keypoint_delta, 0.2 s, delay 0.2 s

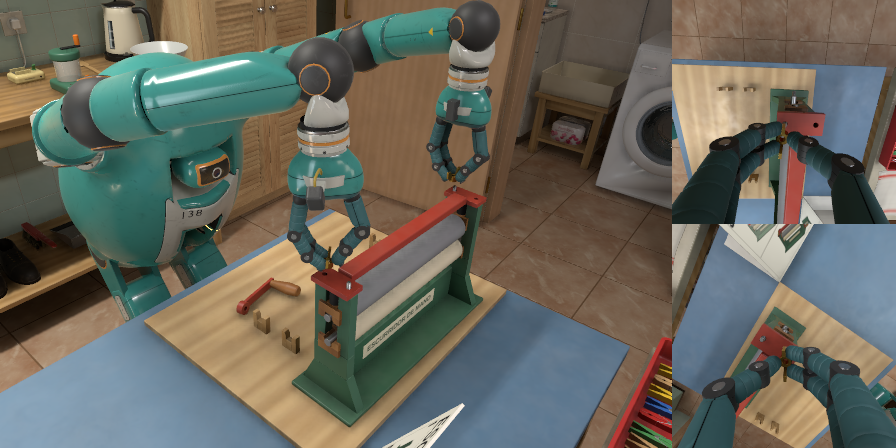R 2 407 580, 6 100 -5, -99 6 8, 4, tips 0 -12 145, 12 9 146, -12 9 146. L 212 404 828, 2 100 -1, 75 -2 -66, 4, tips 0 12 145, 12 -9 146, -12 -10 147. Base. Camera 671, 1 53 85, 100 -3 0

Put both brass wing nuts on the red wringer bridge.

R527500478499501497508501494t500508497i500494498m500494498 L500500500498499503504499497t500491496i500507497m500508497 B500500500
